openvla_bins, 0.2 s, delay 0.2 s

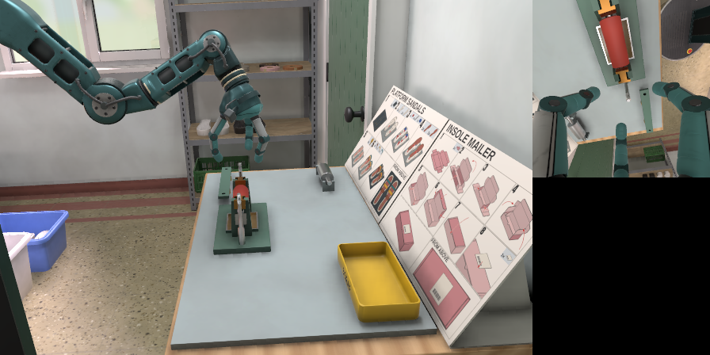R -52 -60 1085, 3 89 45, -75 -27 60, 82, tips 0 -44 153, 51 30 152, -38 22 153. Base. Camera 1413, -4 -93 -37

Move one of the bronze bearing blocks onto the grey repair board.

127 140 94 132 116 120 134 128 128 128 126 127 128 128 128 128 128 128 128
